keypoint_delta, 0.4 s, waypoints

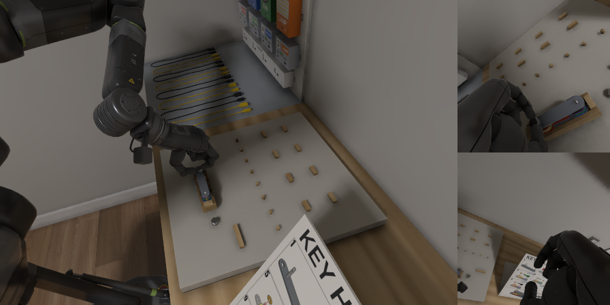R -176 -30 249, 0 100 0, 100 0 1, 11, tips 18 29 106, 17 65 108, 6 44 74, -10 40 66, -21 39 60. L -123 467 419, 0 100 0, -94 0 -35, 3, tips 20 -33 106, 18 -59 108, 7 -45 63, -10 -42 56, -22 -41 51. Base. Camera 533, -8 70 71, 99 12 0

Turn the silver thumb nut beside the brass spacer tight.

R500500500496500500505500500t500499500i500500500m500500501r500501500l501500500 L499502500505500503498500496t500485492i504515490m500500500r500500500l501501500 B500500500
